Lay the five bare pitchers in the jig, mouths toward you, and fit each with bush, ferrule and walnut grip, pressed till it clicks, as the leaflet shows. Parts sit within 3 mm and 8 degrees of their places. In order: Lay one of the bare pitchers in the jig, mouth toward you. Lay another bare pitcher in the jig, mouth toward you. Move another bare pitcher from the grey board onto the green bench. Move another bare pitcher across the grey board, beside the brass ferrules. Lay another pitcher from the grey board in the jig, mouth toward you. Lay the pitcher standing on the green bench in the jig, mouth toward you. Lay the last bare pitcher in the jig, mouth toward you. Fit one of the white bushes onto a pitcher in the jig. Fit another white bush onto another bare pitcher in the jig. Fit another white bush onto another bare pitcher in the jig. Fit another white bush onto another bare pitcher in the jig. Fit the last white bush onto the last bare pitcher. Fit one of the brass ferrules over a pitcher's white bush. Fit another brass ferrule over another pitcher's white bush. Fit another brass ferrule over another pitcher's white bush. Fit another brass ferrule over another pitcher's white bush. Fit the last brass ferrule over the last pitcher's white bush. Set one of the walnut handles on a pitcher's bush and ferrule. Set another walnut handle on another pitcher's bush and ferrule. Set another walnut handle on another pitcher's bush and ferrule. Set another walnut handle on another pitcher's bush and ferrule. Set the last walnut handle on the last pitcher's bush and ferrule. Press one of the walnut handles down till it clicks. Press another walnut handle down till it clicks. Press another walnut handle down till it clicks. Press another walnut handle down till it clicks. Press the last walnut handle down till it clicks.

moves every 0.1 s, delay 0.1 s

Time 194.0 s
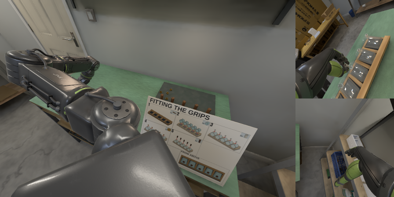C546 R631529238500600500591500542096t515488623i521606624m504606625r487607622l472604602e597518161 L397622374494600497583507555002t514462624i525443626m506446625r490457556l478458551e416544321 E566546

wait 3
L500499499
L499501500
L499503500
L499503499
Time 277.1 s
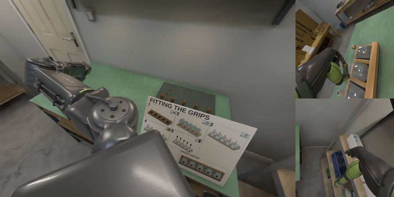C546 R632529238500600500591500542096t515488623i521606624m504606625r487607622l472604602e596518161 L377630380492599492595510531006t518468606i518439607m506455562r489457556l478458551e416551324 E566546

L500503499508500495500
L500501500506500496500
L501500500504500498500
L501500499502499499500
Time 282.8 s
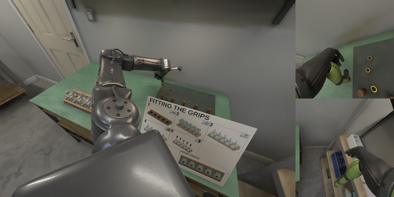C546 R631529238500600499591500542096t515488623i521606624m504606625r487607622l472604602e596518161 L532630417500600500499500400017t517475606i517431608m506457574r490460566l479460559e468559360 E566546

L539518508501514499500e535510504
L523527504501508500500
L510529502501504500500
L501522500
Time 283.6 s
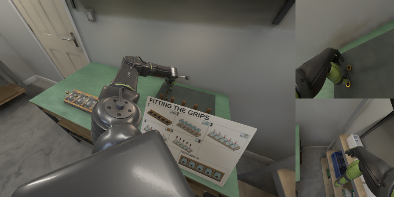C546 R631529237500600500591500542096t515488623i521606624m504606625r487607622l472604602e596518160 L547646421500600500480500402017t517475606i517431608m506457574r490460566l479460559e482566360 E566546

hold
hold
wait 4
L498498498
hold
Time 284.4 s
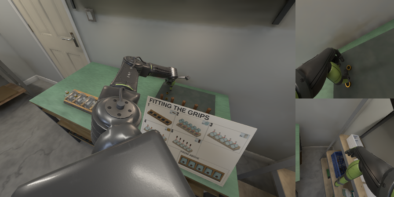C546 R631529237500600500591500542096t515488623i521606624m504606625r487607622l472604602e596518161 L547647421500600500480500402017t517475606i517431608m506457574r490460566l479460559e481566360 E566546

hold
hold
L499505498
L499511498
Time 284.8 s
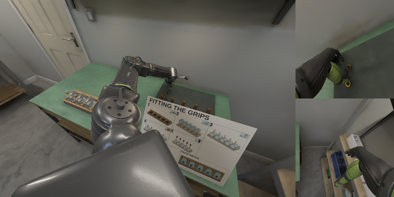C546 R631529237500600500591500542096t515488623i521606624m504606625r487607622l472604602e596518161 L547648421500600500480500402017t517475606i517431608m506457574r490460566l479460559e482566360 E566546

L499512499
L499511499
L499509499
L499507499
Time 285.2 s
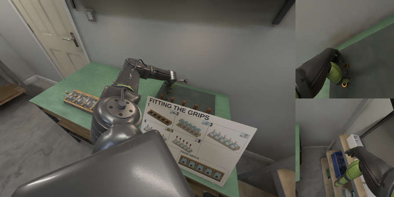C546 R631529237500600500591500542096t515488623i521606624m504606625r487607622l472604602e596518160 L546653421500600500480500402017t517475606i517431608m506457574r490460566l479460559e483569360 E566546

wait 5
L500499499
L500500499
hold
hold
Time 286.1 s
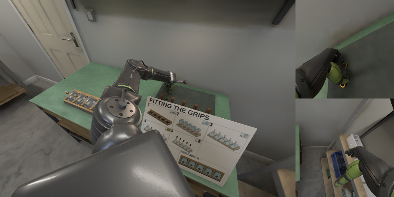C546 R631529238500600500591500542096t515488623i521606624m504606625r487607622l472604602e596518161 L546654421500600500480500402017t517475606i517431607m506457574r490460566l479460559e484570360 E566546

hold
L501499498i499500501
L501498497t501495500i500505501
L501498497
Li501505500
Lt500498500i501505500
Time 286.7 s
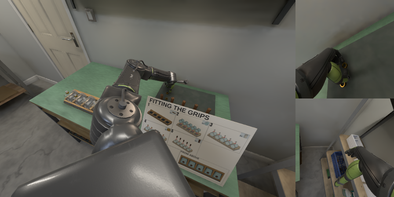C546 R631529238500600499591500542096t515488623i521606624m504606625r487607622l472604602e596518161 L547654420500600500480500402011t518471606i517435608m506457574r490460566l479460559e484570360 E566546

Li501505500
Lt500498500i501505500
Lt500497500i500501500
Lt500500499i500502499
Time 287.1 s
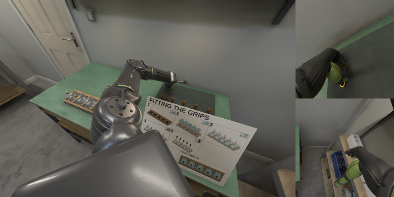C546 R631529237500600500591500542096t515488623i521606624m504606625r487607622l472604602e596518161 L547654420500600500480500402007t518470607i518439608m506457574r490460566l479460559e484570360 E566546

Lt500498498i500504498m500500497r500499498l500500498
Lt501496497i501505497r500500497
Lm500500497r500500497l501500497
Lt500495499i501506498m500500497r500500497
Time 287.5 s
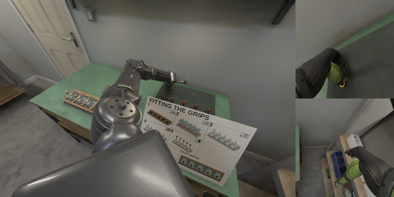C546 R631529237500600500591500542096t515488623i521606624m504606625r487607622l472604602e596518161 L547654420500600500480500402006t518469606i518439608m506456571r490460564l479460557e484570360 E566546

Lm500500497r500500497l501499498
Lm500500497r500500497l500500498
Lt500496498m500500497r500500497l500500498
L499497499
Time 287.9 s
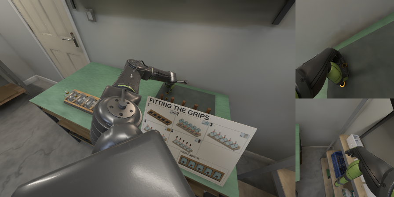C546 R631529237500600500591500542096t515488623i521606624m504606625r487607622l472604602e596518161 L547654420500600500480500402006t518468607i518439608m506456568r490460560l479460555e484570360 E566546

L499488499m500500497r500499497l500499498
L500476499
L500462498
L498450498i501507497m500499498r500499499l500499499
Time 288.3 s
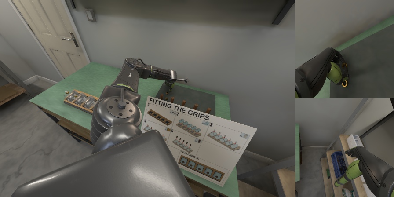C546 R631529237500600499591500542096t515488623i521606624m504606625r487607622l472604602e595518160 L547648420500600500480500402006t518468606i518439608m506456565r490459557l479459552e480566360 E566546

L493443497500498500500
L485444494499494500500
L469457489499488500500r499499499l500500499
L453473485499482500500
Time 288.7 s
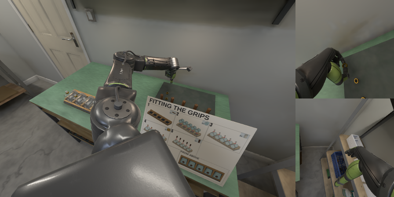C546 R631529237500600500591500542096t515488623i521606624m504606625r487607622l472604602e596518161 L542624419500600500487500401006t518468606i518439609m506455563r490458557l478458552e469559360 E566546

L443487483500478500500
L440496481500476500500
L440499481499476500500
L440499481499476501500e466493485
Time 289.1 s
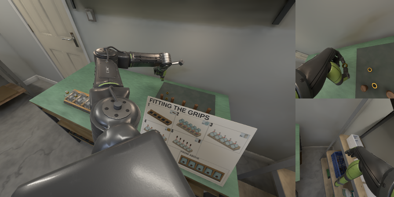C546 R631529237500600500591500542096t515488623i521606624m504606625r487607622l472604602e596518161 L518619411501600501520501402006t518468606i518439609m506455563r490458556l478458551e452554355 E566546

L440499481499476501500e467494484
L440499480499476500500e467495482
L440499480499476500500
L440500481499476500500
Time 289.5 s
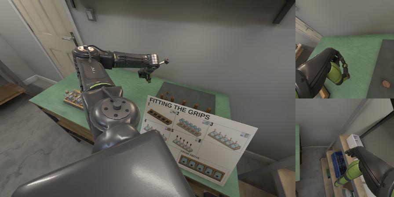C546 R631529238500600500591500542096t515488623i521606624m504606625r487607622l472604602e596518161 L492619403501600501553500415006t518468606i518439609m506455563r490458556l478458551e437551346 E566546

L440500481499476501500
L440499481499476501500e472495475
L440498481499476500500
L440498481500477500500
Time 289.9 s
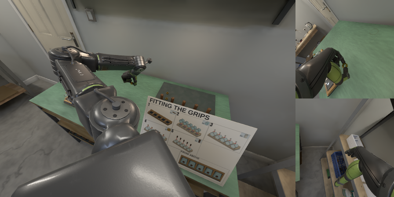C546 R631529238500600500591500542096t515488623i521606624m504606625r487607622l472604602e596518161 L466619395500600500580500440006t518468606i518439609m506455563r490458556l478458551e425548335 E566546

L440499480500477501500
L441498481500476500500e481496473
L442498481499476500500e483498474
L442498481499477500500e485499475
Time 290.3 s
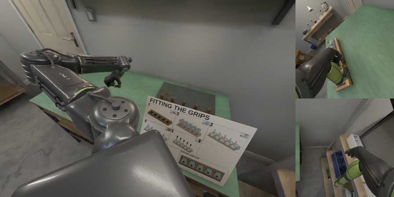C546 R631529238500600500591500542096t515488623i521606624m504606625r487607622l472604602e596518161 L440618387501600500596500472006t518468606i518439609m506455563r490458556l478458551e416546323 E566546

L442498482500477500500e487499476
L442499481500477501500e489500478
L445498482499478501500
L451498484499480500500
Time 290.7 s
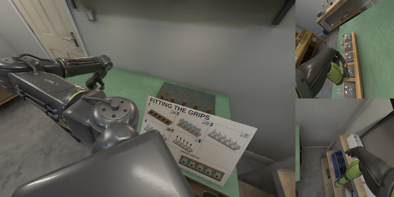C546 R631529238500600500591500542096t515488623i521606624m504606625r487607622l472604602e596518161 L414618379500600500600500507006t518468606i518439609m506455563r490458556l478458551e411546313 E566546

L459499487500484500500
L469500490500487501500
L482503493500492501500
L492506497
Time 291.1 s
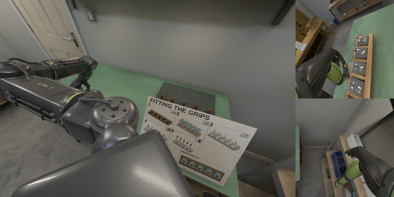C546 R631529238500600500591500542096t515488623i521606624m504606625r487607622l472604602e597518161 L398618374500600500595500530006t518468606i518439609m506455563r490458556l478458551e410547310 E566546

L497505499500499501500
L500502499
L501500499
hold
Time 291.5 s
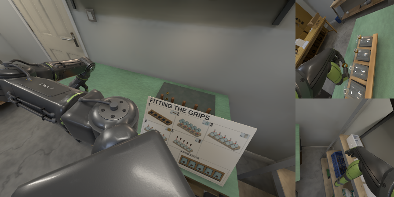C546 R631529238500600500591500542096t515488623i521606624m504606625r487607622l472604602e596518161 L396621373500600500595500532006t518468606i518439609m506455563r490458556l478458551e410547310 E566546

hold
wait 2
Lt499497498i502507496r500499500
hold
L502499500
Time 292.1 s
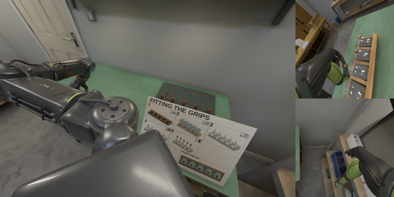C546 R631529238500600500591500542096t515488623i521606624m504606625r487607622l472604602e596518161 L396621373500600500595500532006t518468606i519439608m506455563r490457556l478458551e410547310 E566546

hold
hold
hold
L501500500498500501500
L502502500494500503500
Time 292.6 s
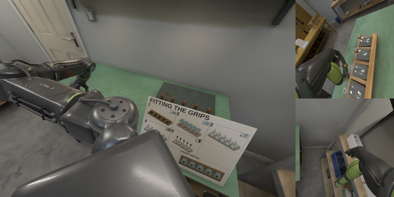C546 R631529238500600500591500542096t515488623i521606624m504606625r487607622l472604602e596518161 L396621373499600499595501532006t517468606i519439608m506455563r490457556l478458551e410547311 E566546

L502504501491500506500
L502504502490500507500
L502504501490500506500
L502504501491500506500
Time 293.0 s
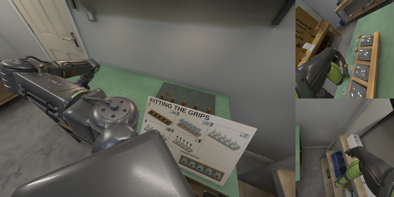C546 R631529238500600500591500542096t515488623i521606624m504606625r487607622l472604602e596518161 L397623374491599486594512531006t517468606i519439608m506455563r490457556l478458551e415548320 E566546

L502504500493500505500
L502504500495500503500
L501506500
L500507499
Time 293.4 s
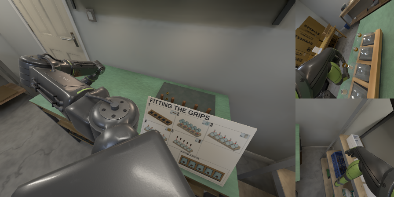C546 R631529238500600500591500542096t515488623i521606624m504606625r487607622l472604602e596518161 L397625374486596476593521529006t517468606i519439608m506455563r490457556l478458551e418549326 E566546

L501504499
hold
L500499499
hold
hold
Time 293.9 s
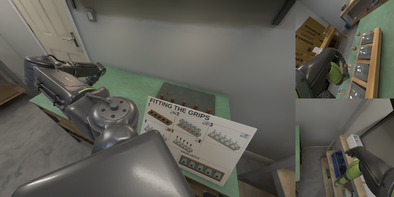C546 R631529238500600500591500542096t515488623i521606624m504606625r487607622l472604602e596518161 L397628374486596476593521529006t517468606i519439608m506455563r490457556l478458551e418550326 E566546

hold
L500499500
L500501501
L500503501
L499503499
L499502497501500500500
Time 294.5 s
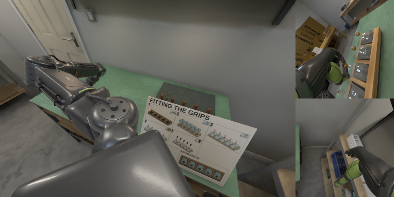C546 R631529238500600500591500542096t515488623i521606624m504606625r487607622l472604602e596518161 L397629374486596476593521529006t517468606i519439608m506455563r490457556l478458551e418551327 E566546

L499501495504500498500
L499501495507500496500
L499501497510500495500
L499501498510500495500e489504481
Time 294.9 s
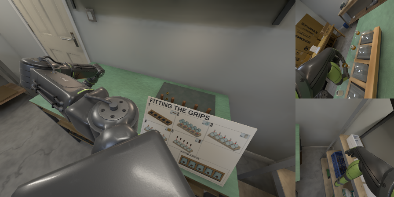C546 R631529238500600500591500542096t515488623i521606624m504606625r487607622l472604602e596518161 L396630373490598484594515530006t517468606i519439608m506455563r490457556l478458551e415550321 E566546

L500501498509500495500t501497499
L500502499508500496500
L500502499506500497500
L501501499504500498500
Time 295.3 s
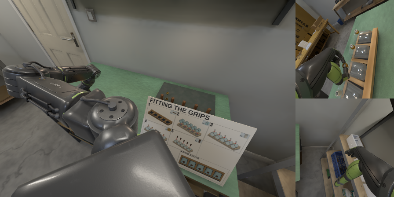C546 R631529238500600500591500542096t515488623i521606624m504606625r487607622l472604602e597518161 L396631373496600497595505532006t518468607i519440608m506455563r490457556l478458551e412552315 E566546

hold
hold
hold
hold
L500500500
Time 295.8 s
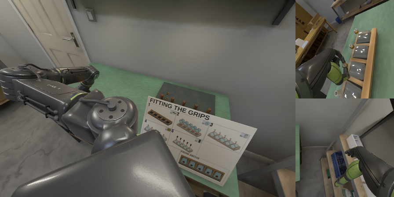C546 R631529238500600500591500542096t515488623i521606624m504606625r487607622l472604602e596518161 L396632373498600499595503532006t518468607i519440608m506455563r490457556l478458551e411552314 E566546

L499503500
L500504500
L500503499
L500502499
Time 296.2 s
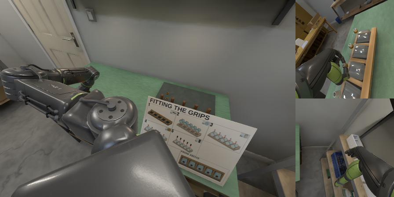C546 R631529238500600500591500542096t515488623i521606624m504606625r487607622l472604602e596518161 L396634374498600499595503532006t518468607i519440608m506455563r490457556l478458551e411553314 E566546

L500502499t500497499i500505497
Lt500499500i500502499
Lt500501500i500499500
Lt500504501i500497500
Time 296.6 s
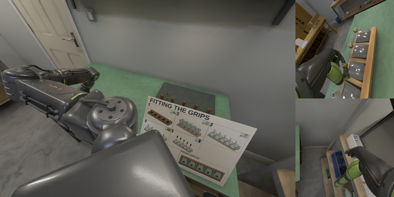C546 R631529238500600500591500542096t515488623i521606624m504606625r487607622l472604602e596518161 L396634374497600499595503532007t518469607i519439608m506455563r490457556l478458551e411553315 E566546

Lt500506501i500495500
Lt499508501i499491500m500501505r500502503l500501504
Lt499504499i499494500m500502507r500503504l500501503
Lt499501499m500501508r500500505l501502506
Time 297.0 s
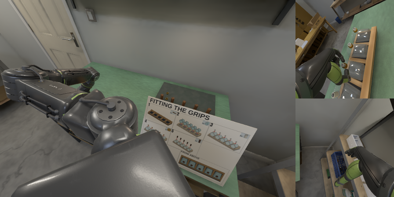C546 R631529238500600500591500542096t515488623i521606624m504606625r487607622l472604602e597518161 L396635374498600499595503532018t518477608i518431608m506457567r490459559l478459553e412553315 E566546

Lm500500506r500500503l501500503
Lm500499504r500500502l500499503
Lr500500502l500500502
Lm500500501r500500502
Lr500500502
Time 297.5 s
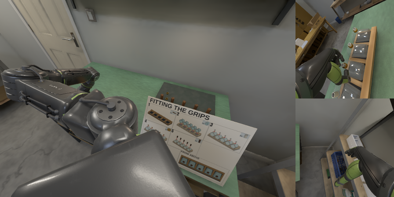C546 R631529238500600500591500542096t515488623i521606624m504606625r487607622l472604602e596518161 L396635373498600499595503532018t517476607i518431608m506456574r490459563l478460558e411553315 E566546

L501497499m500500501r500500502l501500501
L501488499l501500501
L503479500500501500500
L513479502500507501500r500501501l500501501
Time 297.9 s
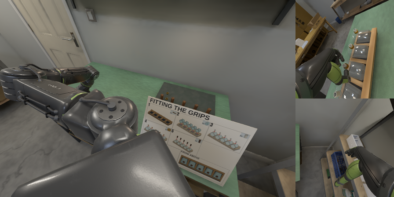C546 R631529238500600500591500542096t515488623i521606624m504606625r487607622l472604602e597518161 L396630374497600499595503531018t517476607i518431608m506456574r490459565l479460559e411551314 E566546

L525484505499513501500
L538491508499520502500
L548498511499525502500
L552501512498527502500
